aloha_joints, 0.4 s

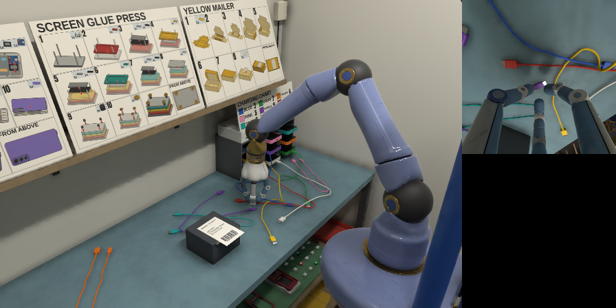R joints 24 38 33 103 -25 46 -164, 527 8 43, 1 2 -100, -100 -7 -1, 20, tips 0 -18 146, 15 9 146, -16 9 146. Torso joints 460. Base. Camera -132 875 759, 59 -67 -45, -75 -66 0
[0.427, 0.655, 0.570, 1.796, -0.436, 0.811, -2.864, 0.14, 0.000, -0.018, 0.146, 0.015, 0.009, 0.146, -0.016, 0.009, 0.146, 0.460, 0.000, 0.000, 0.000]

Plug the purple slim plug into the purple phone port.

[0.385, 0.702, 0.522, 1.799, -0.455, 0.752, -2.767, 0.14, 0.000, -0.018, 0.147, 0.016, 0.009, 0.146, -0.016, 0.009, 0.146, 0.460, 0.000, 0.000, 0.000]
